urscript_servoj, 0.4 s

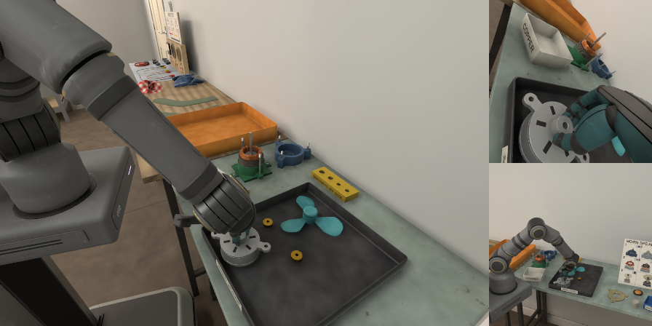R joints 52 42 19 105 35 46 -125, 422 -135 56, 0 1 -100, 49 87 0, 19, tips 13 21 104, 18 54 106, 3 52 105. Torso joints 579. Camera 361 -480 467, 18 82 -55, 97 -23 -3
servoj([0.9154, 0.7255, 0.3340, 1.8394, 0.6027, 0.8063, -2.1765])
rq_move(194)
set_thumb([0.013, 0.021, 0.104])
set_index([0.018, 0.054, 0.106])
set_middle([0.003, 0.052, 0.105])
set_torso([0.579])

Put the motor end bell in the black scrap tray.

servoj([0.9092, 0.7337, 0.3288, 1.8368, 0.6079, 0.7983, -2.1816])
rq_move(240)
set_thumb([0.013, 0.038, 0.099])
set_index([0.017, 0.041, 0.102])
set_middle([0.003, 0.047, 0.103])
